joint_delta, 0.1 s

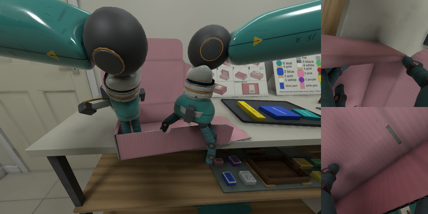R joints 82 44 -78 103 -104 74 15, 439 -67 828, 6 8 -99, -47 -88 -10, 124, tips 0 -72 145, 12 69 147, -12 69 147. L joints 83 41 -81 114 -139 95 119, 487 96 874, 56 19 -81, 72 37 59, 90, tips 0 58 144, 12 -48 146, -12 -50 147. Torso joints 469. Base. Head 0 25. Camera 197 -1 1053, 91 0 -42, 0 -100 0

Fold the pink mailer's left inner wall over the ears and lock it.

R508483487470514529493485t500530505i500499500m500500500 L497510495493506486481485t500487502i500497502m500500500 T498 B500500500
